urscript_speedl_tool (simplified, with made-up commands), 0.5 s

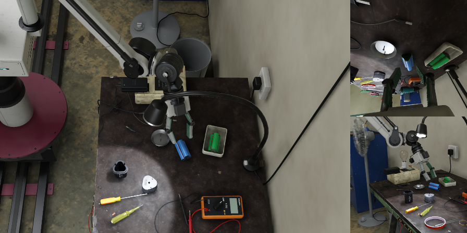R 105 1282 649, 21 84 -50, 93 0 38, 45. Base. Camera 1345, 6 87 49, 100 -7 0

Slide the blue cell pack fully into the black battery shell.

speedl(in_tool([0.016, -0.001, 0.034, 0.00, 0.00, 0.00]), a=5)
rq_move(164)
set_base([0.000, 0.000, 0.000])
